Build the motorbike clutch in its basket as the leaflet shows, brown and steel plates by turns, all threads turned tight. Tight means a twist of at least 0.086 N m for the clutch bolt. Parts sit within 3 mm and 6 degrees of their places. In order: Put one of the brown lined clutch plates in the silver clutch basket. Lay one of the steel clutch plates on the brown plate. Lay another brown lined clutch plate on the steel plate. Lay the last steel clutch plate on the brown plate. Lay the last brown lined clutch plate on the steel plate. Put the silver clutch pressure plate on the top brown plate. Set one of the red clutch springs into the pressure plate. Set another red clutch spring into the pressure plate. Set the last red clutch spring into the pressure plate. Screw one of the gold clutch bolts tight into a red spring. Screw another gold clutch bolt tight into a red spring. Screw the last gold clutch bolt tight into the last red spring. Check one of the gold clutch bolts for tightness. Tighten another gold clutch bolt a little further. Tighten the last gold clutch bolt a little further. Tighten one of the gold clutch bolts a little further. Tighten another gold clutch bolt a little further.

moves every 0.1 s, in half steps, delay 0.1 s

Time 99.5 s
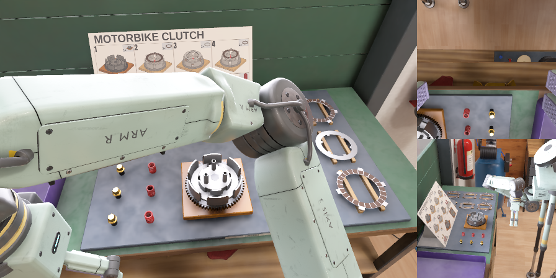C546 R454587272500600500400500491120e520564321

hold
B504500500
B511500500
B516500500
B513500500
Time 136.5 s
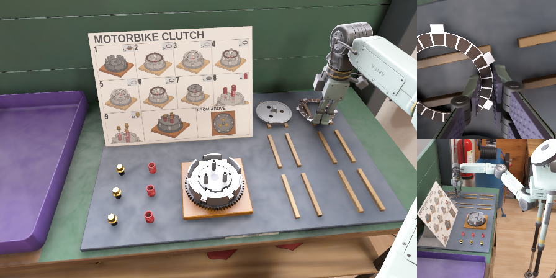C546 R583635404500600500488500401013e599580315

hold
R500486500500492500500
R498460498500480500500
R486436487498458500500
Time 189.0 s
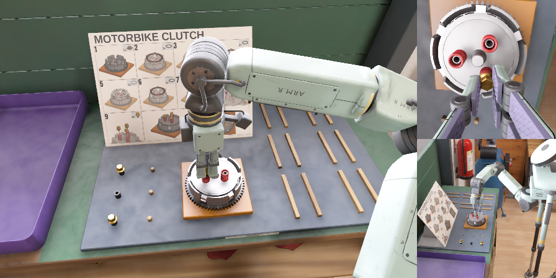C546 R497616341500600500514500401013e584568320

R502500500500500500500
hold
R502500500500494500510
R502500500500468500508
R502500500500438500500
R500500500500410500500e496546528
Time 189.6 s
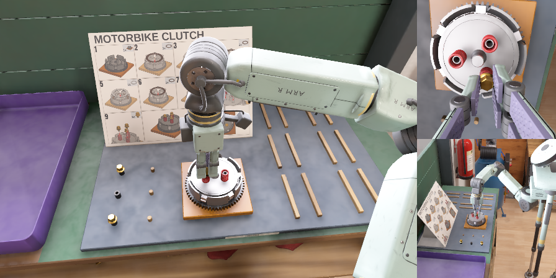C546 R497616341500600500520500402017e584569320

R498500500500394500500
R498500500500384500500
R500500500500384500500e495526515
R500500500500384498500e496512507
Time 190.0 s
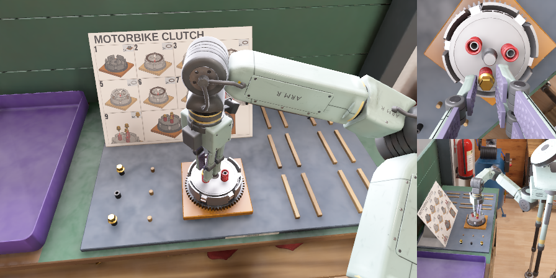C546 R497616341500600500579500439021e583578326

R500500500500382498500e498500502
R500500500500384500500e500498498
R500500500500382500500e502502500
R500500500500382500500e500504502
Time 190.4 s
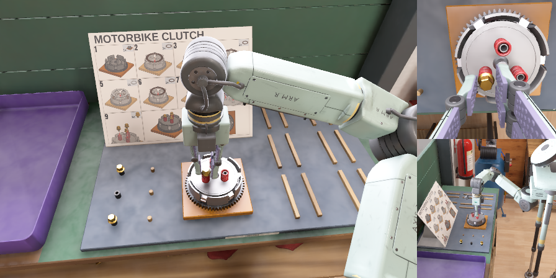C546 R497616341500600500599500516021e583580327

R500500500500382500500e499508504
R500500500500384500500e502498498
R500500500500382500500e500500500
R500500500500382500500e500496498
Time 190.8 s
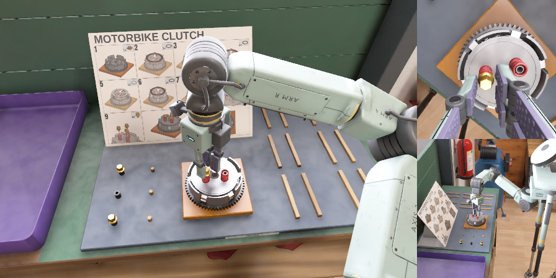C546 R497616341500600500556500583021e583580327

R500500500500384500500e500498498
R500500500500386500500e500500500
R500500500500382500500e502498498
R500500500500384500500e502502500
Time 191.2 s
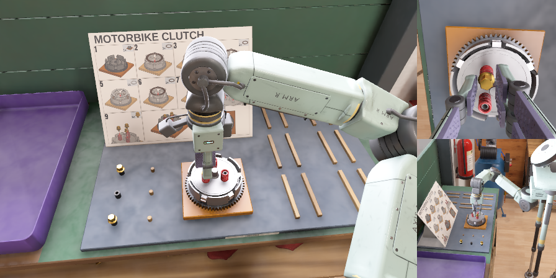C546 R497616341500600500477500597021e583580327

R500500500500382500500e500500500
R500500500500384500500e500496498
R500500500500384500500e500500500
R500500500500384500500e500496498
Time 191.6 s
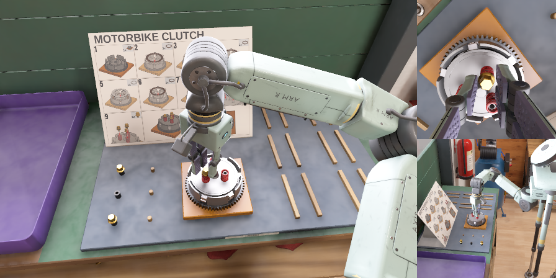C546 R497616341500600500413500549021e583580327

R500500500500384500500e497508505
R500500500500384500500e500502502
R500500500500384500500e500504502
R500500500500384500500e500498498
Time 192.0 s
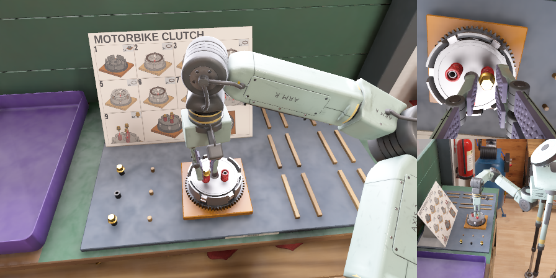C546 R497616341500600500405500470021e583581327

R500500500500390500500
R500500500500430500500
hold
R500500500
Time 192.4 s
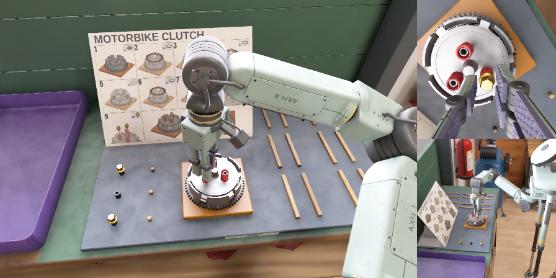C546 R497616341500600500447500415021e582583328

hold
R500500500500506500488
R500500500500530500500
R500500500500560500500e508466483
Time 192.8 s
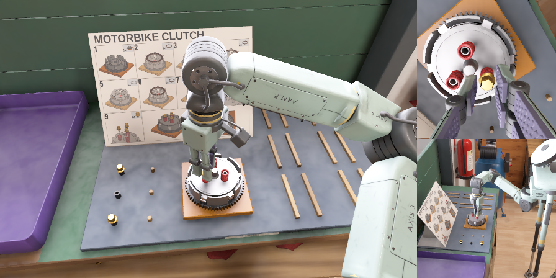C546 R497616341500600500448500415021e582583329

R500500500500588500500
R500500500500606500500
R500500500500614500500
R500500500500616500500e503474484
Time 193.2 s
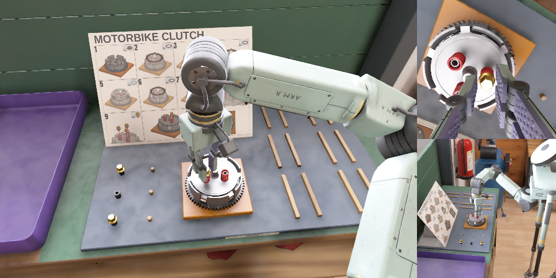C546 R497616341500600500411500455019e583575324

R500500500500614500500e500498498
R500500500500616500500e500498498
R500500500500616500500e500500500
R500500500500618500500e500496498
